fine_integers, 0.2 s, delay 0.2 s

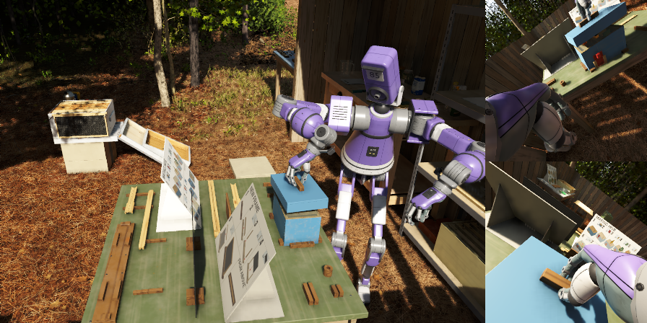R 518 -333 231, 1 3 -100, 35 -94 -2, 14, tips 14 33 124, 24 62 125, 7 63 125, -10 43 56. L 605 117 177, 0 0 -100, -45 89 0, 32, tips 15 -23 124, 24 -70 126, 6 -70 126, -10 -40 66. Base. Camera 1895 -265 988, -88 -19 -44, -22 98 1
51793,-33288,23120,-30691,-5541,-275,1402,1391,3311,12377,2447,6162,12530,708,6264,12465,-1001,4282,5557,60489,11686,17740,7339,-30531,-4,3202,1515,-2330,12444,2394,-7032,12566,599,-7032,12587,-989,-4043,6587,0,0,0

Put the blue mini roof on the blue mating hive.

51686,-33196,22620,-30713,-5482,-258,35,1728,5818,11273,2177,4852,12028,554,5092,11872,-997,4233,5555,60448,11684,17769,7338,-30532,9,3208,1530,-2337,12445,2391,-7104,12564,597,-7025,12589,-993,-4065,6578,0,-1,0
